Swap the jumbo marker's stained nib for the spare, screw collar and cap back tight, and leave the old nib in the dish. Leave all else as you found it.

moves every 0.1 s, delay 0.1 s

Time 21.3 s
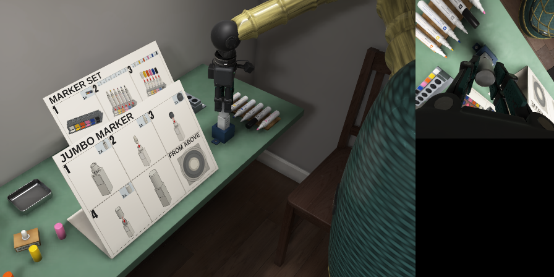C541 R512692519500600501490501400031e623600550

R501501500500449500500e500501500
R501501499500450499500
R501501499500450499500
R501501500500450500500e501503500
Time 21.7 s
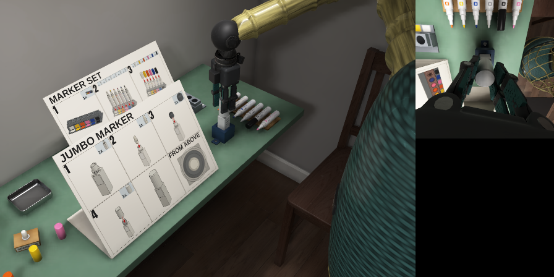C541 R512692519500600500562500421031e624600550

R501501500500450500500
R501501500500450499500
R500501500500449499500e497499500
R500501500500449499500
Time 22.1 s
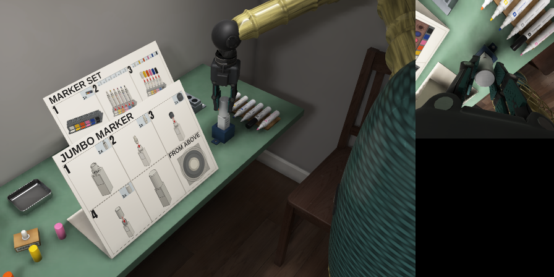C541 R512692519500600500599500485031e624601550

R501501500500450500500
R501501500500450500500e500501500
R500501499501450500500
R500501499501454499500
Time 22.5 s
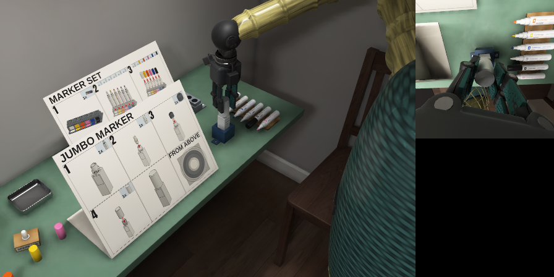C541 R513692519500600500582500557031e624601550

R500500500500460499500e498500500
R500493500499475500500
R500485500500490500500
R500476499
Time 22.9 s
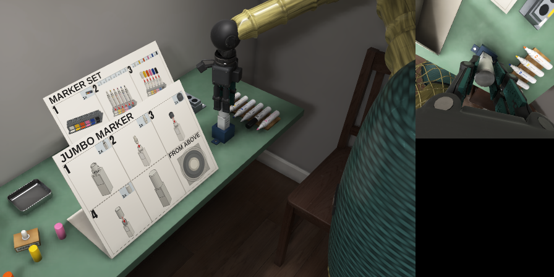C541 R513691519500600500539500592031e624601550

R500472499
R499474499
R499480499
R500490499
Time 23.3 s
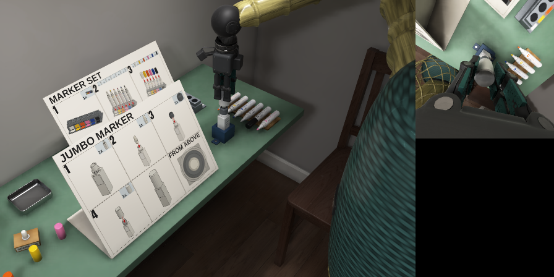C541 R513680519500600500537500593031e627600549

R500497499
hold
hold
R501497496500511500500
R503494492500524500500
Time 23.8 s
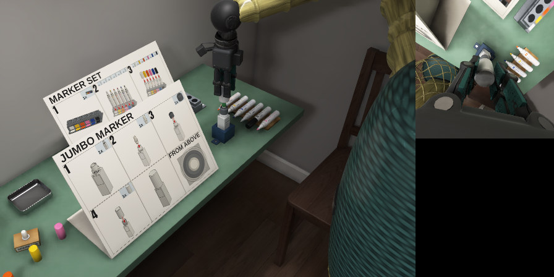C541 R513678519501600500537500593031e627599549

R505497488500535500500e502503500
R506503485500542500500e503505501
R506507485500545500500
R505507486500546500500
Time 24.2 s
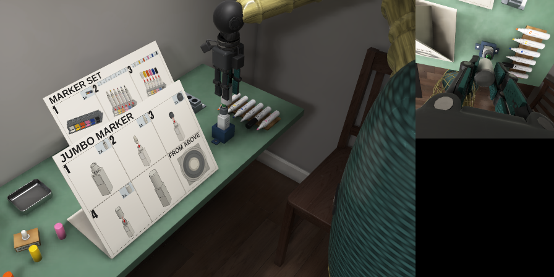C541 R515677515500600500576500565031e628600549

R504508487500546500500
R504508488500546500500
R504509490500547500500
R504509490500548500500e498502500
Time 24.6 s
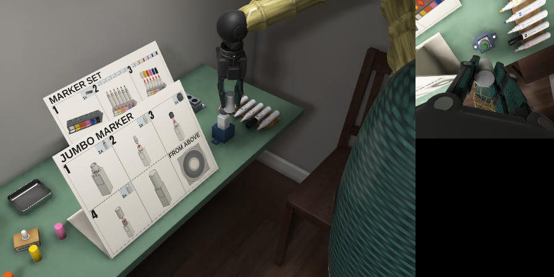C541 R516681509500600500600500500031e627600549

R504509490500548500500e500505501
R503510491500549500500
R503511492500549500500
R503511491500549500500
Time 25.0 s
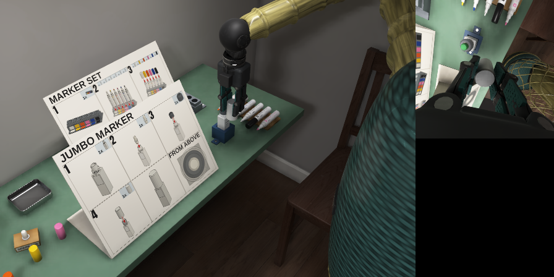C541 R518686505500600500574500433031e626601549

R503511491499549500500
R503512493500548500500
R503513494500548500500e498503501
R502514494500549500500e496504501
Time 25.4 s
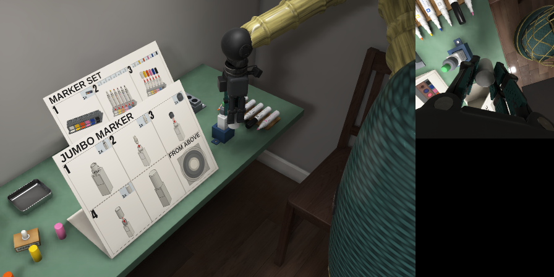C541 R519691502500600500510500400031e625600550

R502515494500549500500e495502501
R502516495500549500500e493501500
R502519496500548500500e494502501
R501525498500537500500e490503501
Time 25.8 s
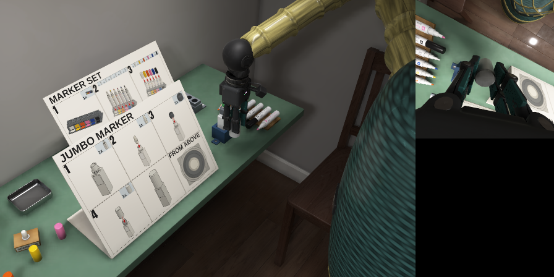C541 R520698500500600500440500420031e622601550

R500532499500522500500
R500531499500510501500
R500525499
R501517499
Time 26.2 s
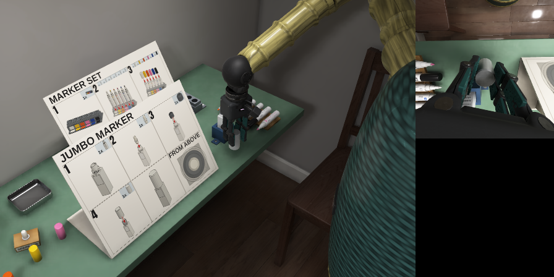C541 R520711499501600500414500449031e616601551

R501511499500500500500
R500505499
hold
R500501500
